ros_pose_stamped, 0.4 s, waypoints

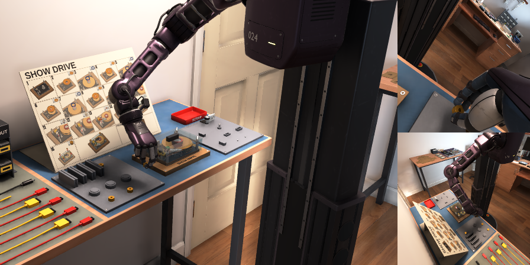R 234 -297 70, 0 0 -100, -16 99 0, 9, tips 13 28 104, 20 49 105, 6 50 105, -8 35 48, -18 34 43. Base. Camera 859 833 754, -52 -74 -41, -83 55 6
pose: {position: {x: 0.2340, y: -0.2969, z: 0.0701}, orientation: {x: -0.081, y: 0.997, z: -0.001, w: 0.001}}
gripper: {position: 0.0089}
thumb: {thumb_x: 0.0128, thumb_y: 0.0277, thumb_z: 0.1045}
index: {index_x: 0.0199, index_y: 0.0486, index_z: 0.1055}
middle: {middle_x: 0.0057, middle_y: 0.0498, middle_z: 0.1052}
ring: {ring_x: -0.0082, ring_y: 0.0353, ring_z: 0.0478}
little: {little_x: -0.0180, little_y: 0.0338, little_z: 0.0433}
base: {forward: 0.0000, left: 0.0000, turn_left: 0.000}

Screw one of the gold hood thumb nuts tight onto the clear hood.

pose: {position: {x: 0.2077, y: -0.3111, z: 0.0773}, orientation: {x: -0.400, y: 0.917, z: -0.001, w: -0.002}}
gripper: {position: 0.0000}
thumb: {thumb_x: 0.0135, thumb_y: 0.0398, thumb_z: 0.1005}
index: {index_x: 0.0184, index_y: 0.0421, index_z: 0.1038}
middle: {middle_x: 0.0053, middle_y: 0.0440, middle_z: 0.1025}
ring: {ring_x: -0.0087, ring_y: 0.0358, ring_z: 0.0472}
little: {little_x: -0.0180, little_y: 0.0348, little_z: 0.0433}
base: {forward: -0.0001, left: 0.0000, turn_left: 0.000}
